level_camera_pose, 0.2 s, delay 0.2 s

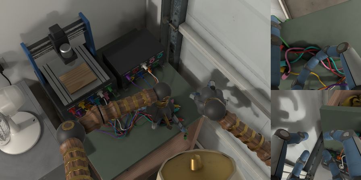R 290 1330 728, 9 77 63, -98 -6 21, 62, tips 0 -41 179, 41 0 179, 0 41 179, -40 0 179. L 74 1475 679, 0 100 0, -43 0 -90, 0, tips 0 14 161, 127 1 172, 0 -3 161, -133 0 168. Base. Camera 2301, -3 87 50, 100 3 0
R573833432509577563402494521062t500500500i500500500m500500500r500500500 L519869420500600500457500410000t500500500i500500500m500500500r500500500 B500500500

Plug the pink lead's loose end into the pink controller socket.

Rt500501499m500501500 L515852418507600503460505408000t500498499i503499499m500504497r503500502
